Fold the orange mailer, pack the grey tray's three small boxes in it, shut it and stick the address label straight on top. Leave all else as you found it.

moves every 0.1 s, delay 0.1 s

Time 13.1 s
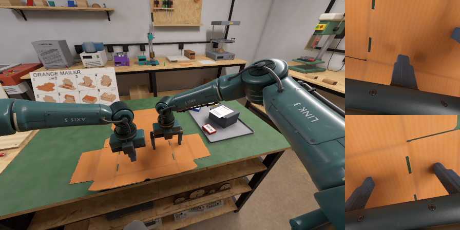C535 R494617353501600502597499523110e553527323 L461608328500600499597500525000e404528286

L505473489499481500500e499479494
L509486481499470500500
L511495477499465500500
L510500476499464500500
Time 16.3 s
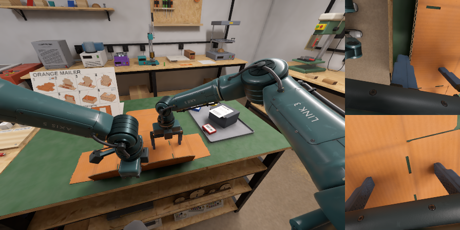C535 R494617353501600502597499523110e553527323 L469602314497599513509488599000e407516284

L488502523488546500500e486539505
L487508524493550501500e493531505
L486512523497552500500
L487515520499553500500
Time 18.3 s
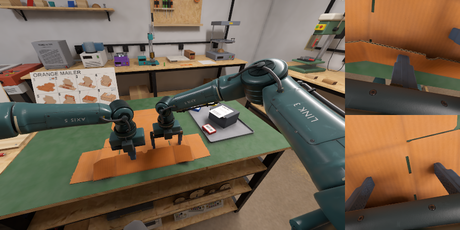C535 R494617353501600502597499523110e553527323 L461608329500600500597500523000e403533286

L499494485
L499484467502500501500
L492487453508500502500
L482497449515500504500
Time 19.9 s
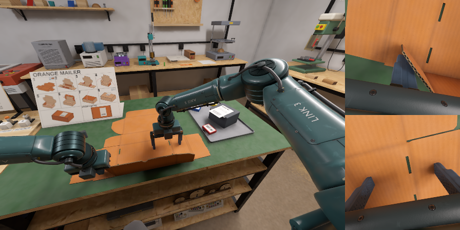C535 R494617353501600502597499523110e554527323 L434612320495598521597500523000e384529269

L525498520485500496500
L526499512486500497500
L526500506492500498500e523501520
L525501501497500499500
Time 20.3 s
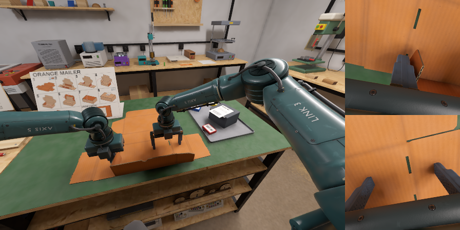C535 R494617353501600502597499523110e554527323 L445611327500600500597500523000e395530280

L522502497
L519504494
L516504491
L512503491
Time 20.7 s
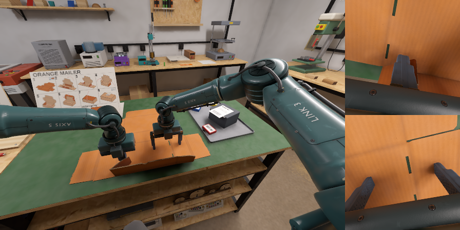C535 R494617353501600502597499523110e553527323 L453612326500600499597500522000e399530283

L507501494
hold
L500501501
hold
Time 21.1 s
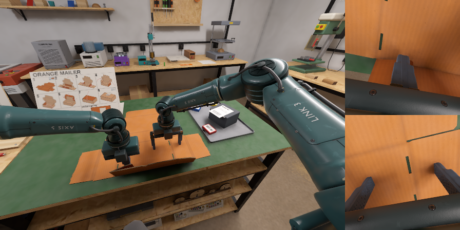C535 R494617353501600502597499523110e553527323 L457612323500600500597500523000e400530283

hold
hold
L489494518
L476486535
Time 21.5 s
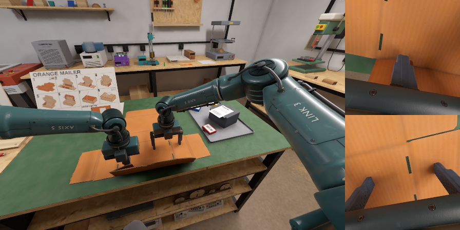C535 R494617353501600502597499523110e553527323 L457612323500600500597500522000e400530283

L461481538
L449482532
L443490532500500501500
L444500533500500502500e498505500
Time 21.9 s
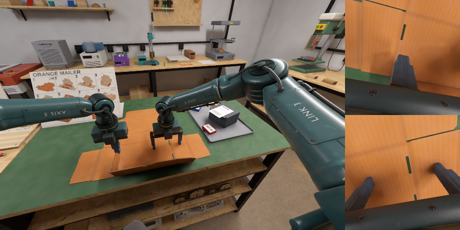C535 R494617353501600502597499523110e554527323 L438604338500600499597500523000e395530280

L445509536499500502500
L450516534499500502500
L466525524500500502500
L485529513
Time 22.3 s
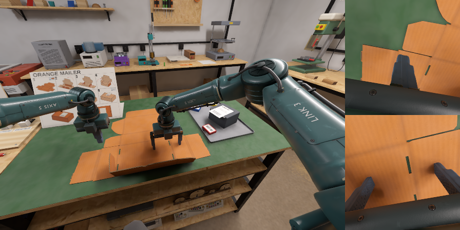C535 R494617353501600502597499523110e554527323 L416609352498600498597502523000e399537284

L496526506
L502518503
L505509503
L506504503
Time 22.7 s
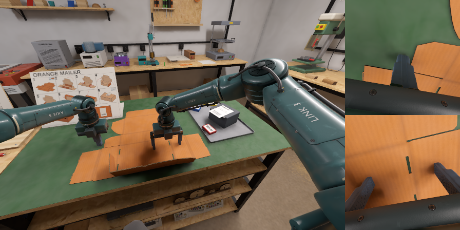C535 R494617353501600502597499523110e553527323 L415618354497600499597503522000e401542285

L507502503
L506501502
L505498502500500497500
L504494502501500494500
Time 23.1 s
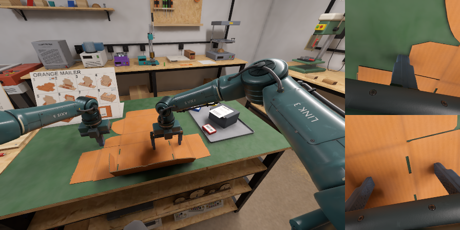C535 R494617353501600502597499523110e554527323 L416618355497600499597503523000e402542286

L505490502503500489500
L507488502503500485500
L510486503504501482500
L514484504504501482500
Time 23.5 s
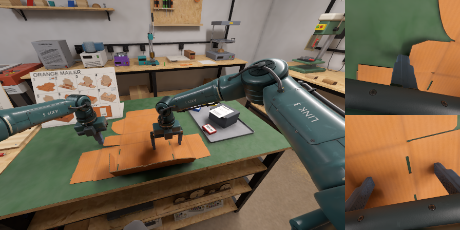C535 R495617353501600502597499523110e554527323 L417613355514599503596486523000e396542282

L521483506502500491500
L528484507499500501500
L535489509497501509500
L537497509496501513500
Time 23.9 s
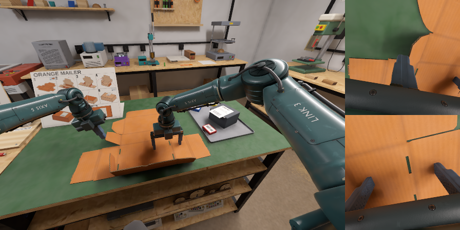C535 R495617354501600502597499523110e554527323 L425604357521598504595479522000e399539284

L532499509497500514500e536488520
L529503508497500513500
L527509508498500508500
L524515507
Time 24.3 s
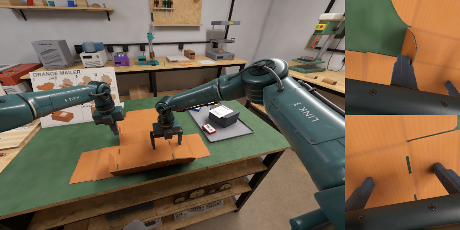C535 R494617353501600502597499523110e553527323 L439604360501600499598499522000e415536292

L518518505
L513519504
L508518503
L504514502
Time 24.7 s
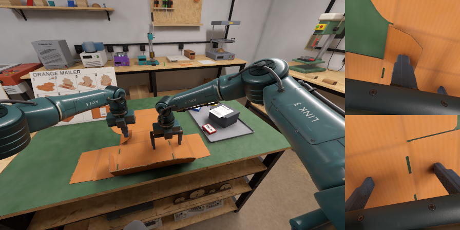C535 R494617353501600502597499523110e553527323 L446611361500600499597500522000e420540294

L501508502
hold
hold
hold
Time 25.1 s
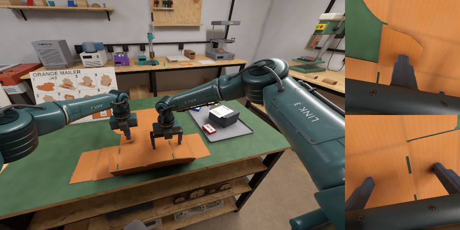C535 R494617353501600502597499523110e553527323 L447614362501600499597500522000e421542294

R501496497499499500460 L499485495500500500540
R502477495499499500460 L498470487500500500540
R507457489500500500460 L497467475500500500540
R514450479500500500460e525465489 L497475464500500500540
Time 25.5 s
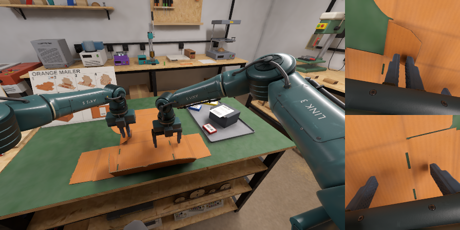C535 R496607350501600501597499523087e558521321 L446604355500600500597500522021e413533290

R521456471500501500460e532464485 L496490461500500500540
R526465465501501500460e536470483 L496505464499500500540
R530477459505501501460e540473479 L498516468499500500540
R532488456509501502460e542479477 L500521473499500500540
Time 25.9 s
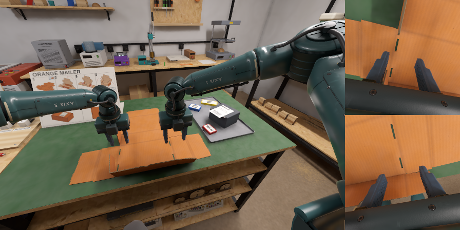C535 R506592335500600505598499522051e573508313 L445604340500600500597500522057e400529283

R533502455513500503460e543495481 L502524477500500500540
R532516459517500503460e541514490 L503525481500500500540
R520534476517500504467e524533505 L504520487499500500535
R507547495514500504500e507548516 L503515493
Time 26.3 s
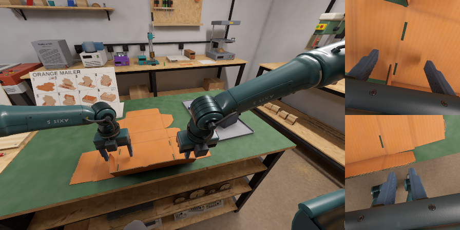C535 R518598320494596528598499522015e588513309 L445614332500600500597500522093e397532282

R498545507510500502500e498548519 L501514498
R495535513506500501500 L500513500
R497520520503500501500e500521505 L500511500
R501508525e509515498 L500515500
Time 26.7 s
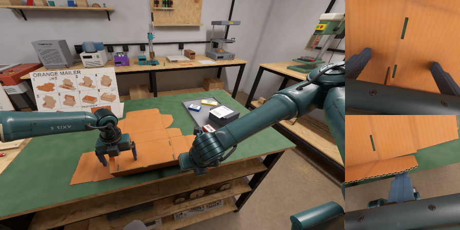C535 R517614325492592538598500522000e587528315 L446617332500600500597500522109e397534282

R499501527498500500500 L500516499
R495499525495500499500
R489498524491500497500
R484498523486500496500
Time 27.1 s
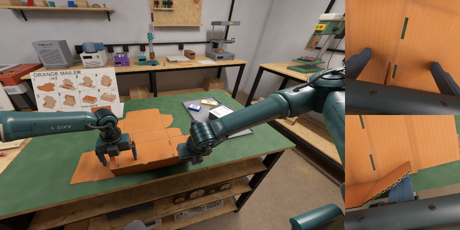C535 R515613335494595531598499522000e586529316 L446617332500600500597500522109e397534283

R476497520484500496500
R471497515484500497500
R470498507485500497500
R471498500487500497500
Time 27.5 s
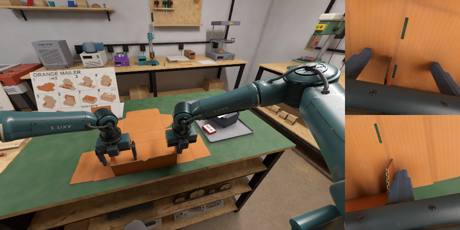C535 R505612341499600508598499522000e573529321 L446617332500600500597500522109e397534283

R474500494492500499500
R477501490497500500500
R482503487
R486503486
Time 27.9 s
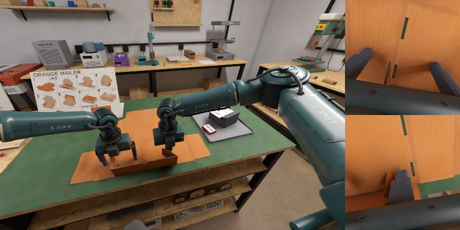C535 R495612336501600501598499522000e563531323 L446617332500600500597500522109e397534283

R490503486
R493503487
R496502493
hold
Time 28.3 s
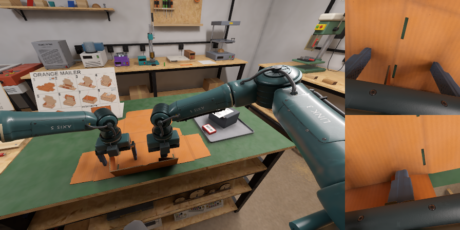C535 R492612331500600501598499522000e561530323 L446617332500600500597500522109e397534283

hold
hold
hold
R500502503
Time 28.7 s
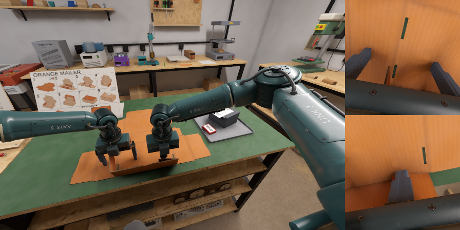C535 R492612331500600501598500522000e561530323 L446617332500600500597500522109e397534283

R500502504
hold
hold
hold
R502494522e501495499
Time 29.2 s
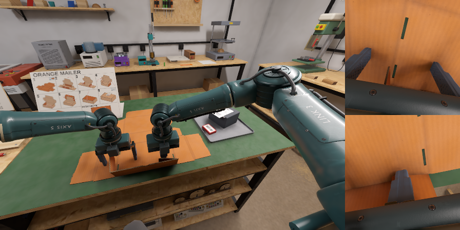C535 R492612332500600501598500522000e561531323 L446617332500600500597500522109e397534283

R507487542
R520482551
R532482551
R537490554500500499500
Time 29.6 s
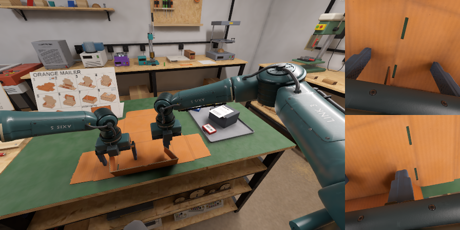C535 R498606348500600501598499522000e566529322 L446617332500600500597500522109e397534282

R536500556500500498500
R534510557500500497500
R529517552
R519525536501500498500
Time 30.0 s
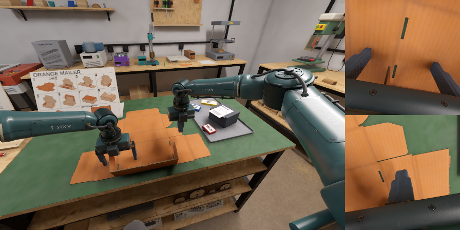C535 R514606371503600500598497521000e566535323 L446617332500600500597500522109e397534282

R509529519
R500527508
R496519502
R494510500
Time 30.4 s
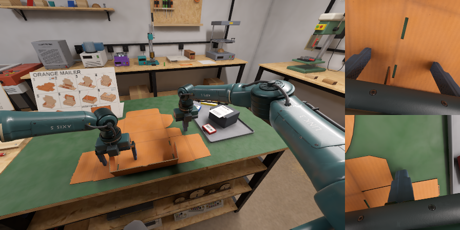C535 R517617378504600501598496522000e562541324 L446617332500600500597500522109e397534282

R494504500
R492503500
R492503500
R494499500499500503500
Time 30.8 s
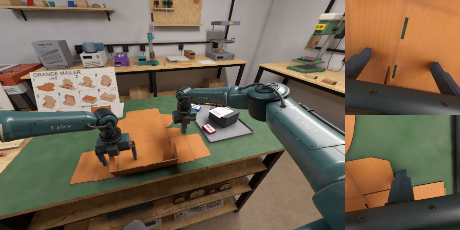C535 R515617378505600502598495521000e561541324 L446617332500600500597500522109e397534283

R496495500498500506500
R497491500497500511500e515496498
R495488500496500515500
R491486499496500517500
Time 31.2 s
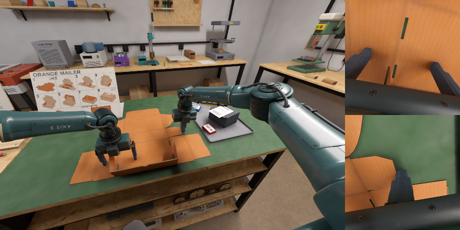C535 R514615377493600499597507521000e566541323 L446617332500600500597500522109e397534282

R487484498496499516500
R480483497
R473484495500500499500
R466489493502500491500
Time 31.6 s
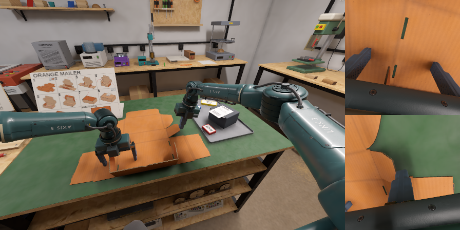C535 R511609377477597495595523521000e569541323 L445617332500600500597500522109e397534283

R463497493502499486500 L500516500
R468499495503500485500
R470503495503500487500
R473510495502500492500
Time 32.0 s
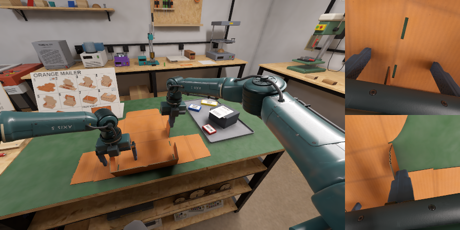C535 R496605373496600500598503522000e550536324 L446617332500600500597500522109e397534283

R476516496
R481519498
R486520499
R491518500
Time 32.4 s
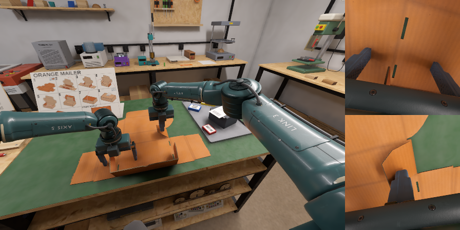C535 R486610371501600501598499522000e541540323 L446617332500600500597500522109e397534283

R495514501
R498509501
hold
hold
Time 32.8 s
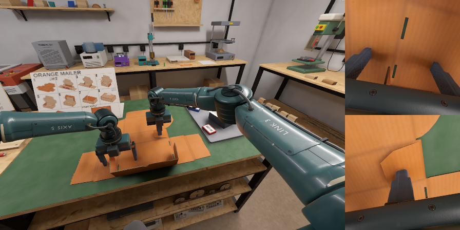C535 R485615371501600501598499522000e539542323 L446617332500600500597500522109e397534283

R500502502
hold
hold
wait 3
R499503502
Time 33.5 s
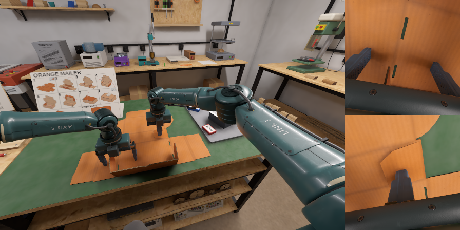C535 R485615371501600501598499522000e539542323 L446617332500600500597500522109e397534283

hold
hold
hold
R501488502500512500540
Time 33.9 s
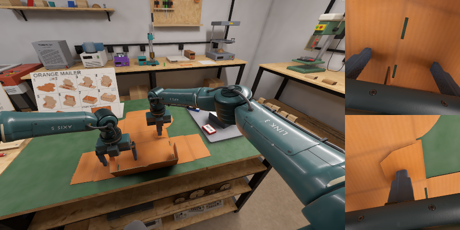C535 R485615371501600501598499522000e539543323 L446617332500600500597500522109e397534283

R502474503500524500540
R503468503499530500540
R504470502499532500540e504480500
R505476503499533500540e504481499
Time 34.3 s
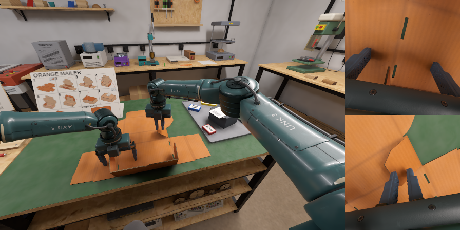C535 R486602371501600501598499481025e541535323 L446617332500600500597500522109e397534283

R507484504499532500540
R508490505498533499540
R509494504498532499540
R509497504499532499540
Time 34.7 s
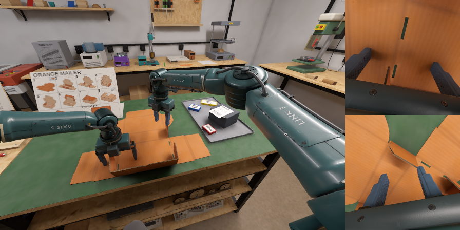C535 R490596372502600499578498437061e543530323 L446617332500600500597500522109e397534283

R509498505499532499540
R509501505498532499538
R509507504498531499500
R509519502499527499500
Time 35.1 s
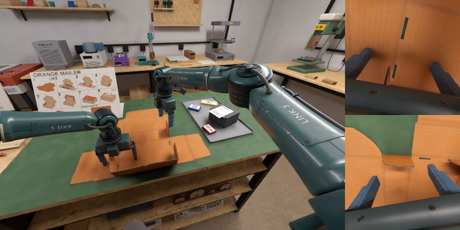C535 R494596373502600497540496408097e545530323 L446617332500600500597500522109e397534283

R507530501499520499500
R503533500499511499500
R501529500
R501518497
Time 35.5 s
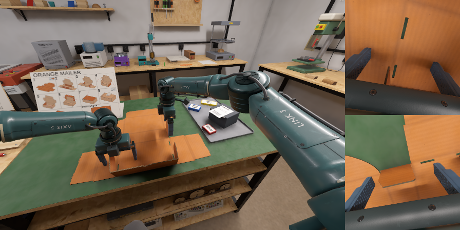C535 R496608372502600496521495402108e546535324 L446617332500600500597500522109e397534283

R501506495
R501496494499500500500
R501490494498500500500
R502487490496499499500e504488499
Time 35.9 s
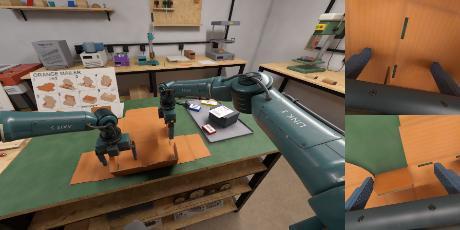C535 R497607370502600496521495402109e549534324 L446617332500600500597500522109e397534283

R503486486496499499500
R503486482495500499500
R504489478494500498500
R505493475494499498500
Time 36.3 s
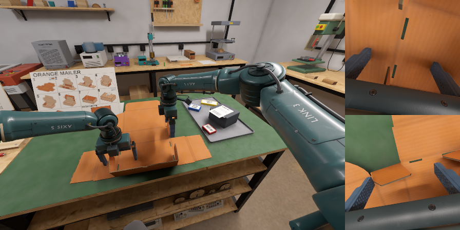C535 R498600363503600491521491403110e553528323 L446617332500600500598500521110e397534283

R505495472494499499500
R506500471494499499500
R506507471494499498497
R506512473493500498500
